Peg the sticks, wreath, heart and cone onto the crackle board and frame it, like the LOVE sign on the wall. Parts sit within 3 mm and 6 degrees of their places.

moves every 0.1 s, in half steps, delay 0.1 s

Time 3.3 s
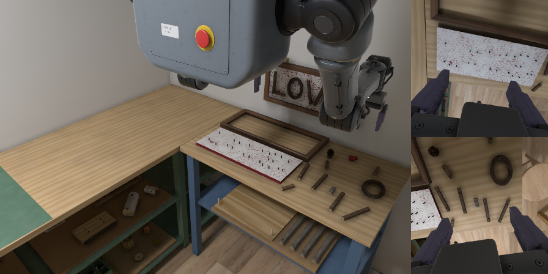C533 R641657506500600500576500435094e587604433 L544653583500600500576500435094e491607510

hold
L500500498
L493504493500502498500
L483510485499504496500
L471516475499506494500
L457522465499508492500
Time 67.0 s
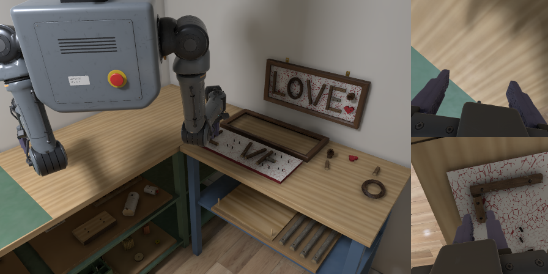C533 R507710580500600500566500575024e491653492 L326696527500600500600500494094e378652453

hold
hold
hold
B504497494
B511492484
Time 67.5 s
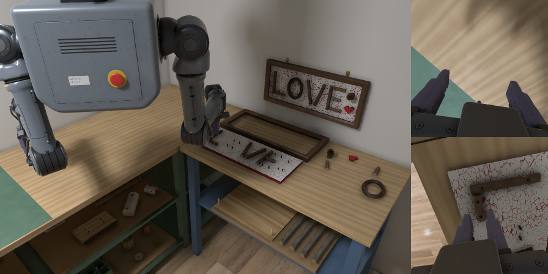C533 R507710579500600500566500575024e491653492 L326696527500600500600500494094e378652453

B519485472
B526479461
B532474452
B537470443
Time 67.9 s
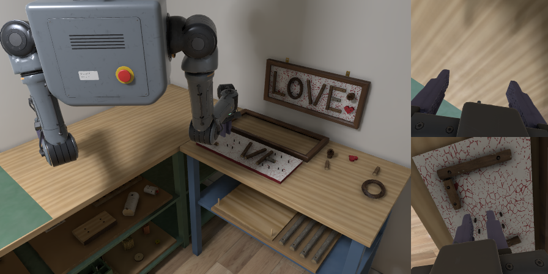C533 R525710581500600500573500568024e498653495 L340696547500600500599500484094e383652465

B542466436
B545462430
B548459426
B549458424
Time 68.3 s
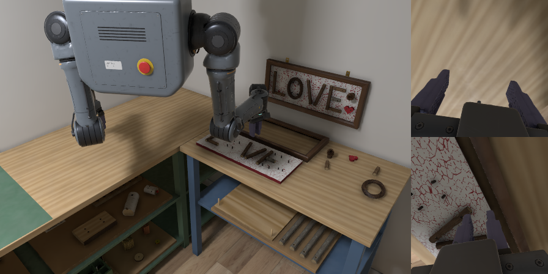C533 R561710579500600500585500552024e517653500 L373696583500600500593500465094e398652493

B549458423
B548459424
B547460427
B544463432
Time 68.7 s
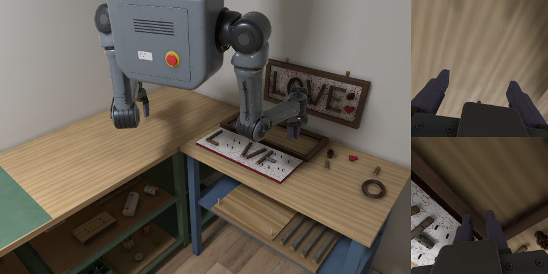C533 R603710567500600500595500531024e541653501 L421696615500600500583500444094e424652522

B540467438
B535471446
B530475454
B523481464
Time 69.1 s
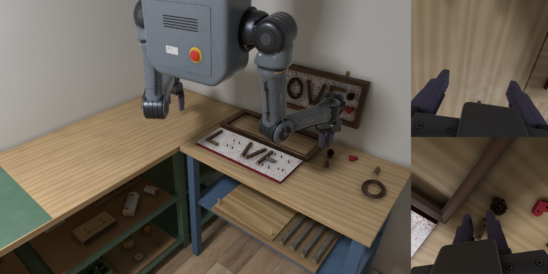C533 R633710551500600500599500513024e561653497 L462696631500600500571500429094e449652540

B516487475
B509494487
hold
hold
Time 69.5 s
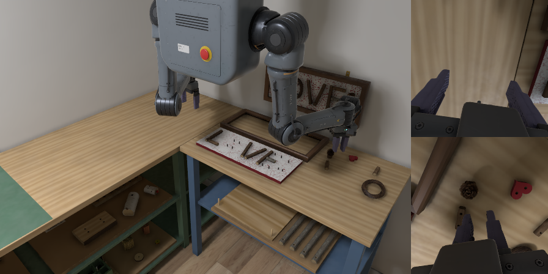C533 R642710544500600500600500507024e569653494 L478696635500600500566500425094e461652546

hold
hold
hold
hold
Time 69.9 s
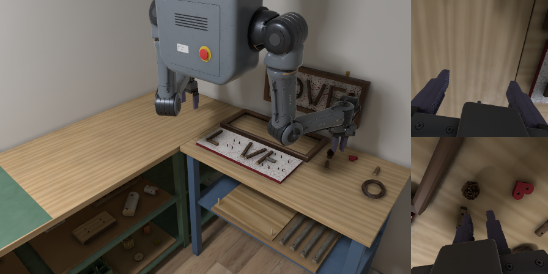C533 R642710544500600500600500507024e568653494 L477696635500600500566500425094e461652546

hold
R522500488500508500503
R544502476500518500511
R560500469500526500500
R563500466500532500517
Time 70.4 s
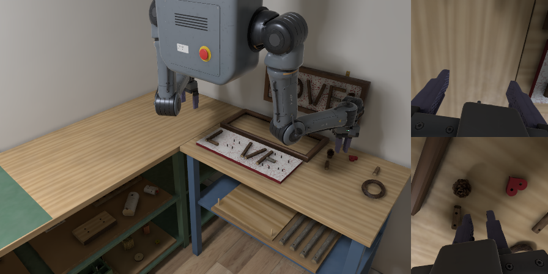C533 R646710542500600500600500500024e571652494 L477696635500600500566500425094e461652546

R563500468500536500500
R560502469500536500505
R556502470500536498500
R556502470500536498500
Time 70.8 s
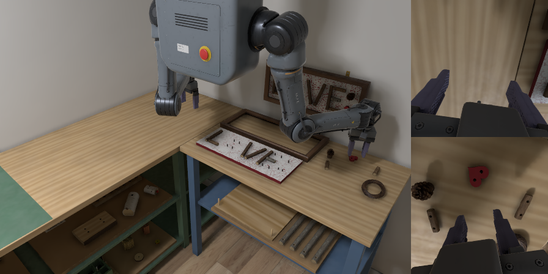C533 R660710534499600500597501474044e580650495 L477696635500600500566500425094e461652546

R556502470500534500500
R558502471500534500500
R554518472500534500500
R546536475500532500500
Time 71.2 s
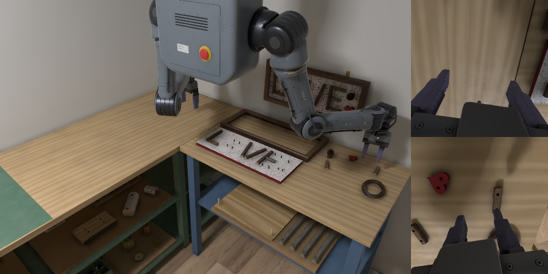C533 R674711527500600500585501447044e592646495 L477696635500600500566500425094e461652546

R528544485500524498500
R509542494500514498500
R500528498498506500500
hold
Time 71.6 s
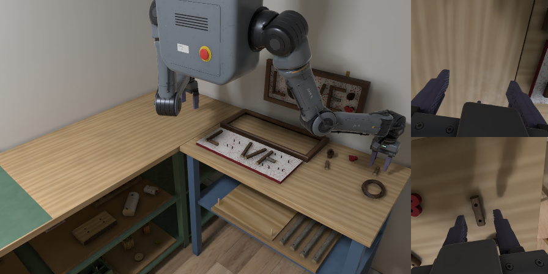C533 R679721524499600500575501434044e597644495 L477696635500600500566500425094e461652546

hold
hold
hold
hold
R501508504502496500500
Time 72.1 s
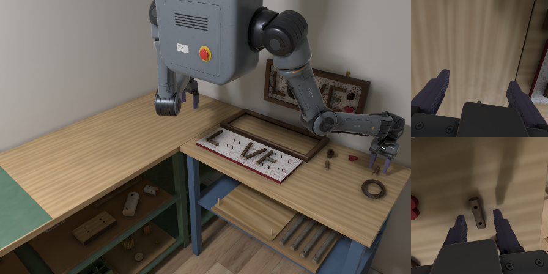C533 R679721524499600500575500434044e597644495 L477696635500600500566500425094e461652546

R499518506502490500479
R499520504500492500500
R500518502500496498500
R500510502
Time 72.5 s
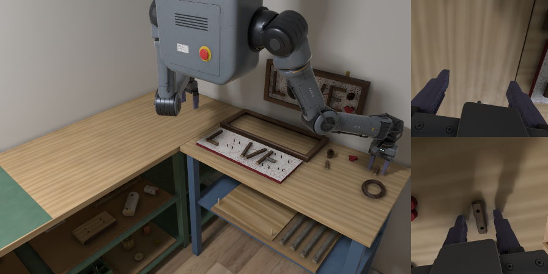C533 R679724525500600500578500438035e598643495 L477696635500600500566500425094e461652546

hold
hold
R500500500500500500477
hold
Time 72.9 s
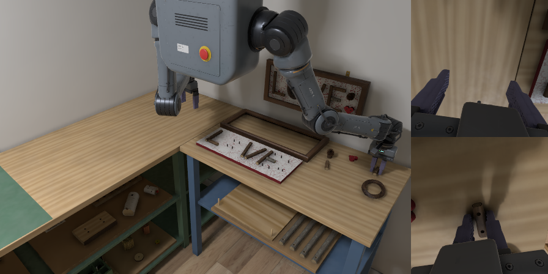C533 R679725525500600500578500438023e598643495 L477696635500600500566500425094e461652546

hold
hold
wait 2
R500478500
R496454501500498500500
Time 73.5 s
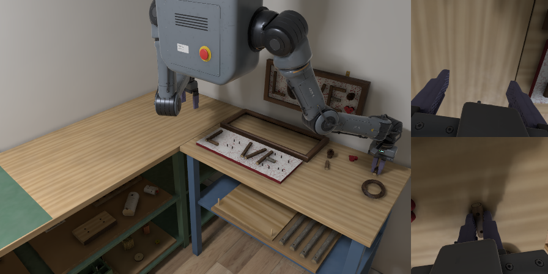C533 R679725525500600500578500438015e598643495 L477696635500600500566500425094e461652546

R483440505500492502500
R461440511500486502500
R434460520498478500500
R409482526498472500500
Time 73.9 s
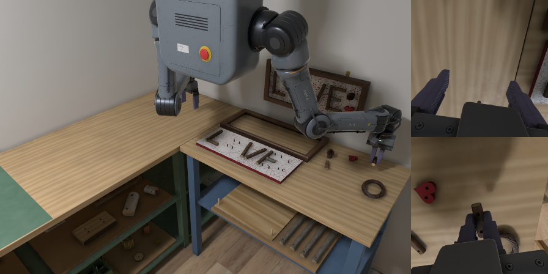C533 R671711528501600500584499446015e587648495 L477696635500600500566500425094e461652546

R399496528500468502500
R401500526500466502500
R406502521500464500500
R410502518500464500500
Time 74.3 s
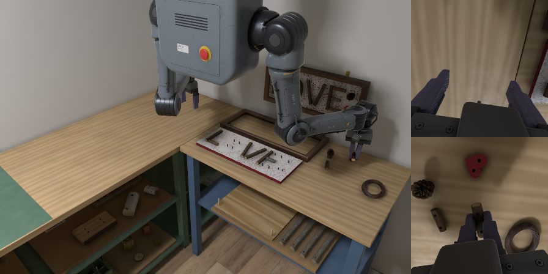C533 R652710533500600500594500466015e574652493 L477696635500600500566500425094e461652546

R411502516500464502500
R413500513500464502500
R416500509500466500500
R416502507500466500500
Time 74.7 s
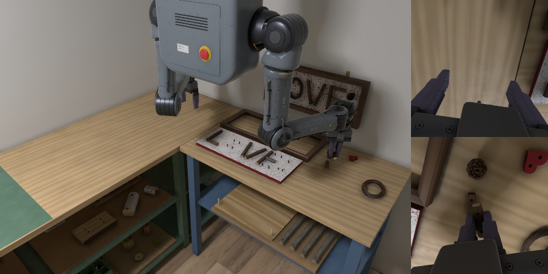C533 R633711536500600500600500494015e559654489 L477696635500600500566500425094e461652546

R418502506500464502500
R418500505500464502500
R417500503500464500500
R415502501500464500500
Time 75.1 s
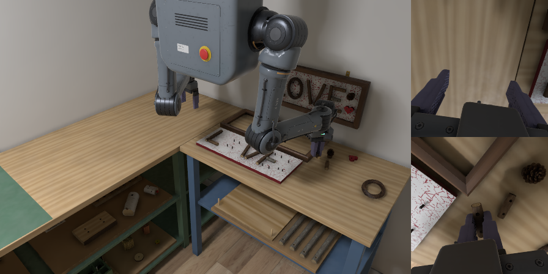C533 R614711537500600500598500521015e547653482 L477696635500600500566500425094e461652546

R414502497500466502500
R414500495500466502500
R409500492500464500500
R406500488500464500500
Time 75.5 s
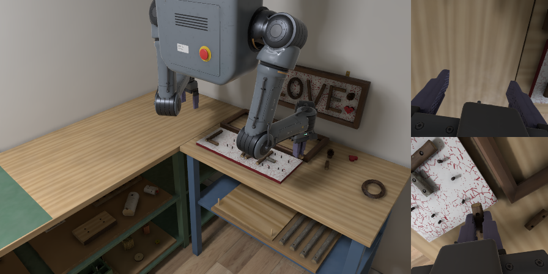C533 R592711537501600500587499549015e539650467 L477696635500600500566500425094e461652546

R404500485500466502500
R404500485500468502500
R412502483500472500500
R424506485500478500500
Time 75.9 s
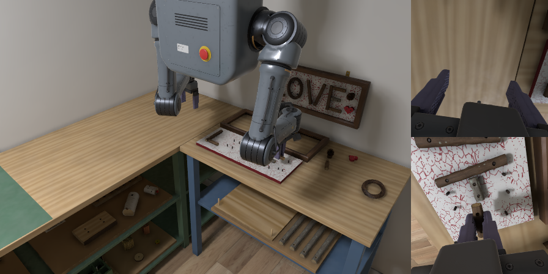C533 R573711534500600500574500567015e540647456 L477696635500600500566500425094e461652546

R445518489500484502500
R466528494500490502500
R486524499
R498516498500498500500
